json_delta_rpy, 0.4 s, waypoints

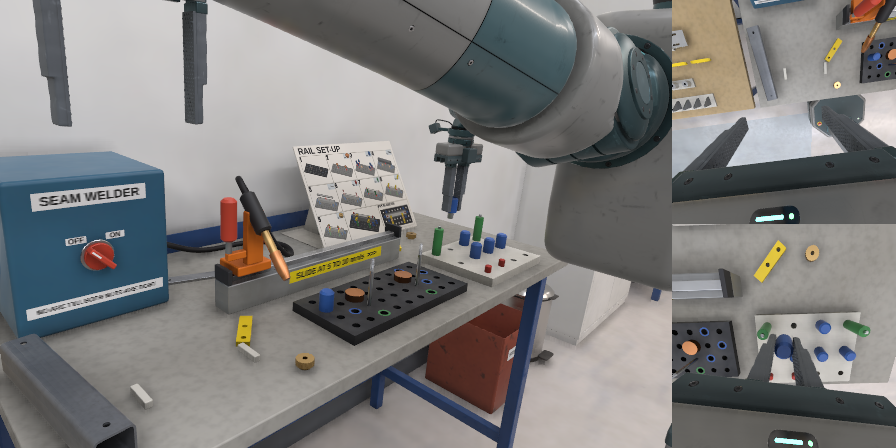R 540 -371 149, 1 0 -100, -18 -98 0, 28. L 419 509 399, 0 0 -100, 0 -100 0, 128. Base. Camera -98 726 444, 67 -69 -28, -71 -71 6

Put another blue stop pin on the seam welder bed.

{"right": {"position": {"x": -1.1, "y": 162.1, "z": -3.1}, "rotation": {"roll": 0.0, "pitch": 0.2, "yaw": 0.1}, "grip": 0.00}, "left": {"position": {"x": 0.8, "y": 1.0, "z": -0.5}}}
